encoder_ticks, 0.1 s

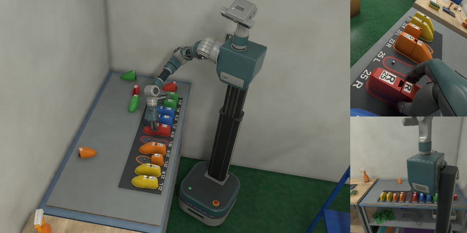R joints -38 42 16 108 75 -48 -33, 301 -318 62, -9 20 -98, 92 39 -1, 35, tips 15 20 124, 23 68 125, 6 72 125, -10 43 56, -22 42 51. Torso joints 903. Base. Camera 1523 489 1519, -64 -36 -68, -54 84 7
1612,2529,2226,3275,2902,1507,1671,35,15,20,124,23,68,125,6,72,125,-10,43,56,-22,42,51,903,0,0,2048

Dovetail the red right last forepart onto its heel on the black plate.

1610,2529,2226,3278,2899,1506,1675,35,15,19,124,23,69,125,6,73,125,-10,43,56,-21,42,51,902,0,0,2048
